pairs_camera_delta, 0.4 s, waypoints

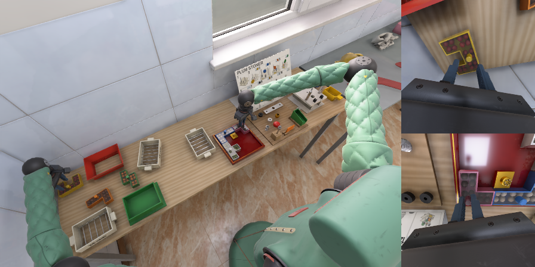R 255 -66 1123, 8 57 82, -74 59 -33, 15. L -724 266 957, -6 57 82, 2 82 -57, 42. Base. Camera 958, -8 -57 -82

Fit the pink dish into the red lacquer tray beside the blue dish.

R: position x=+0 y=+3 z=+5 rotation rx=+0.0 ry=+0.0 rz=+0.0 grip=-14 | L: position x=+0 y=+0 z=+0 | base forward=+0 left=+0 turn_left=+0.0
